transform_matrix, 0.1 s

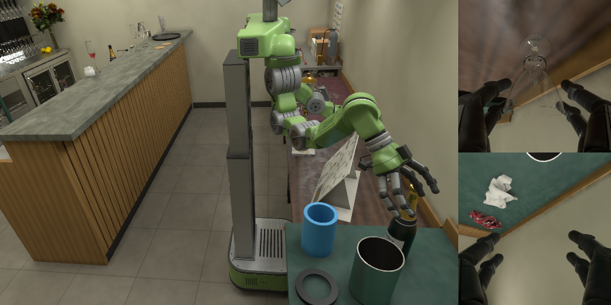R 390 -733 513, 50 -50 -70, 71 71 0, 99, tips 19 -58 147, 18 58 147, -18 58 147, -18 -58 147. L 647 29 109, 33 -55 -77, 86 50 0, 72, tips 18 46 147, 18 -42 147, -18 -43 147, -18 43 147. Base. Camera 53 -1322 1022, -15 83 -53, 99 13 -7
right matrix: -0.498 0.707 0.503 0.390 0.499 0.708 -0.501 -0.733 -0.709 0.001 -0.705 0.513; gripper: 0.099; thumb: 0.019 -0.058 0.147; index: 0.018 0.058 0.147; middle: -0.018 0.058 0.147; ring: -0.018 -0.058 0.147
left matrix: -0.385 0.864 0.325 0.647 0.663 0.504 -0.554 0.029 -0.642 0.002 -0.767 0.109; gripper: 0.072; thumb: 0.018 0.046 0.147; index: 0.018 -0.042 0.147; middle: -0.018 -0.043 0.147; ring: -0.018 0.043 0.147
base: 0.000 0.000 0.000

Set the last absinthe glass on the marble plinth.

right gripper: 0.100; middle: -0.018 0.059 0.147
left gripper: 0.064; thumb: 0.018 0.042 0.147; index: 0.018 -0.037 0.147; middle: -0.018 -0.041 0.146; ring: -0.018 0.038 0.147
